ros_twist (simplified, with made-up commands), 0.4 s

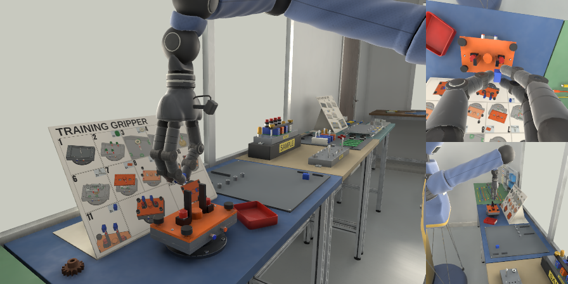R 600 206 162, -1 6 -100, -3 100 6, 9, tips 0 -16 177, 15 16 178, -15 16 178. Base. Camera 185 647 342, 59 -79 -19, -80 -60 -1

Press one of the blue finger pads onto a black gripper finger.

twist: {linear: {x: -0.001, y: 0.000, z: -0.014}, angular: {x: 0.00, y: 0.00, z: 0.00}}
gripper: {position: 0.000}
thumb: {thumb_x: 0.000, thumb_y: 0.000, thumb_z: 0.000}
index: {index_x: 0.000, index_y: 0.000, index_z: 0.000}
middle: {middle_x: 0.000, middle_y: 0.000, middle_z: 0.000}
cmd_vel: {linear: {x: 0.000, y: 0.000}, angular: {z: 0.000}}
